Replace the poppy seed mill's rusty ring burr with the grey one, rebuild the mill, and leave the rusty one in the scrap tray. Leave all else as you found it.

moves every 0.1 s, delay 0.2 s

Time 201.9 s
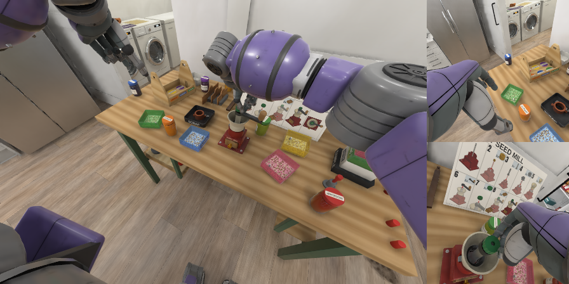C549 R525580353501600500587499549004t504538620i522562625m506552621r490543555e554531285 L449538339521594527577501436044t515494624i515413625m506457574r490460566e391519288 E518549

Ri498477491m501485492
hold
Rt513521488i497478490
Ri495478489m500483490
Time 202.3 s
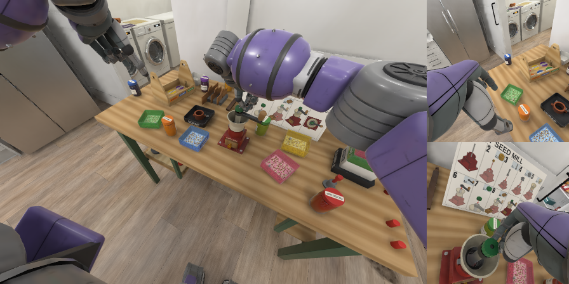C549 R526580353501600500588499548000t506548618i523556626m504554624r490543555e553531284 L449538339521594527577501436044t515494624i515413625m506457574r490460566e391519288 E518549

R489500500t510511493i496486493m500489493r500500502
R485499500499497502500t507488503i499503499m500506500r500499505
R484499500t505468506i501517500m500520501r500496507
Rt504462507i501519500m500521502r500497507
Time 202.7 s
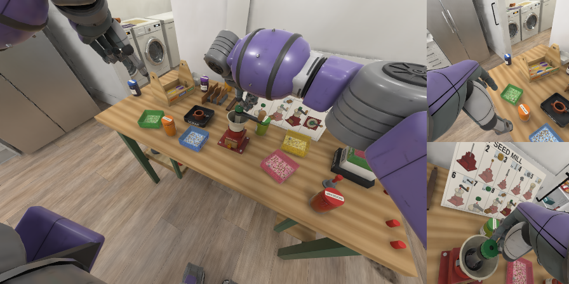C549 R526580353501600500588499548000t509551616i524555625m506557625r490543556e553531284 L449538339521594527577501436044t515494624i515413625m506457574r490460566e391519288 E518549

Rt505458508i500519500r500499506
Rt509455508i499509500m500506500
Rt512452508m500501499
Rt516470503m500499499
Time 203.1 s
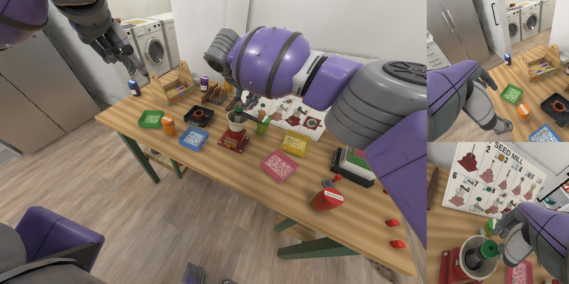C549 R525579354500600500587500549024t504538616i524576625m506578627r490540565e553530285 L449538339521594527577501436044t515494624i515413625m506457574r490460566e391519288 E518549

Rt503503501
Rt498516501
Rt495517501
R499499500500499500500m501499499
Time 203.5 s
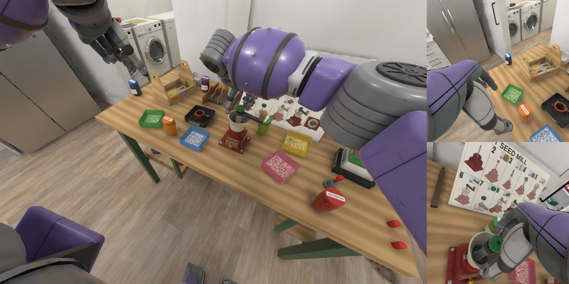C549 R523580353500600500587501550059t519504624i524577625m506578626r490540566e552531284 L449538339521594527577501436044t515494624i515413625m506457574r490460566e391519288 E518549

R500500500500492500500t499504500
R501500501500484500500
R502501501500473500500t500501500
R501500501500465500500
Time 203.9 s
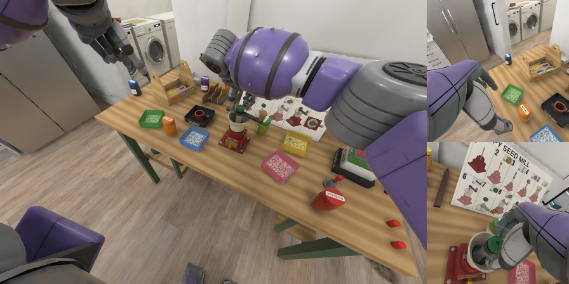C549 R523580353500600500582500557045t515516624i524577625m507576625r490540566e554530284 L449538339522594527577501436044t515494624i515413625m506457574r490460566e392519288 E518549

R500500501500461500500e536498490
R500500502500460500500
R500500502500461501500
R500500502500460501500
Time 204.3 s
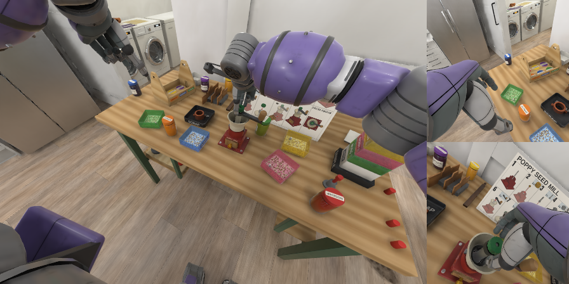C549 R523580354501600499544500590045t515517624i524577625m507576625r490540566e567530281 L449538339522594527577501436044t515494624i515413625m506457574r490460566e391519288 E518549

R500500501500460501500e522503490
R499500501500461501500
R500500502500473500500
R500500501500489500500
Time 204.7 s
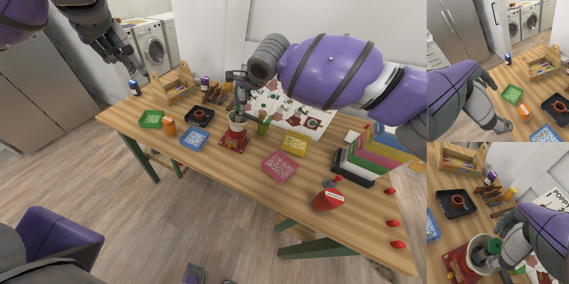C549 R523580355500600500480500598045t515517624i524577625m507576625r490540566e579532276 L449538339522594527577501436044t515494624i515413625m506457574r490460566e391519288 E518549

hold
R500500500
hold
hold
R501501498t500504500i500497500m500496500
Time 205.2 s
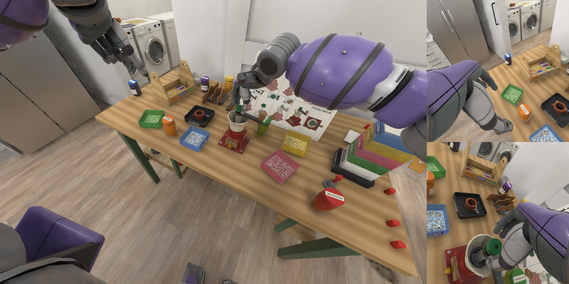C549 R523580355500600500470500595045t515517624i524577625m507576625r490540566e580533275 L449538339521594527577501436044t515494624i515413625m506457574r490460566e392519288 E518549

R501501497t500505500i500496500
Rm500496500
R500500499t500504500i500496500m500496500
Rt500504500i500496500m500496500
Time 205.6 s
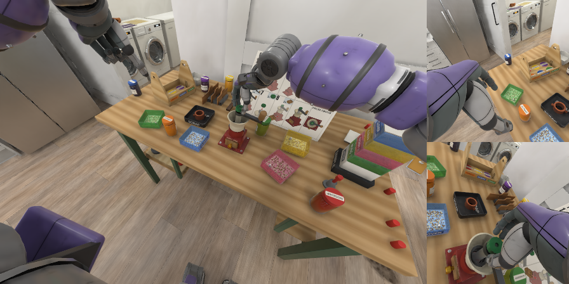C549 R523580354500600500470500596038t515521624i524574625m507573625r490540566e581533275 L449538339521594527577501436044t515494624i515413625m506457574r490460566e392519288 E518549

Rt500504500m500496500
Rt500499500i500497500m500496500
Ri500497500m500496500
Ri500497501m500496501
